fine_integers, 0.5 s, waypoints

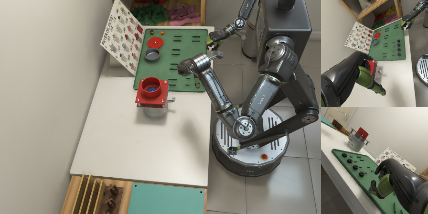R 316 -203 825, 49 29 -82, 71 41 57, 11, tips 17 29 106, 17 66 108, 7 43 74, -9 41 66, -21 39 59. L 395 208 1063, -2 0 -100, -54 84 1, 72, tips 15 12 123, 16 -106 124, 6 -44 74, -10 -40 66, -22 -39 60. Base. Camera 331 1073 2087, 15 -56 -82, -99 -12 -9
31575,-20335,82511,13748,23832,7459,1061,1747,2892,10593,1739,6566,10774,667,4340,7366,-946,4053,6617,-2090,3901,5942,39485,20832,106261,8877,-29990,-130,7180,1514,1229,12299,1553,-10550,12380,600,-4352,7421,-963,-4040,6624,-2156,-3932,5960,0,0,0

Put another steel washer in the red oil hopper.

31585,-20354,82500,13730,23827,7437,1074,1743,2886,10594,1720,6556,10764,667,4344,7379,-948,4056,6618,-2068,3896,5944,39197,19422,106052,8111,-30291,-151,7137,1500,1196,12309,1570,-10565,12422,611,-4334,7493,-964,-4042,6618,-2143,-3939,5955,-3,-5,-1
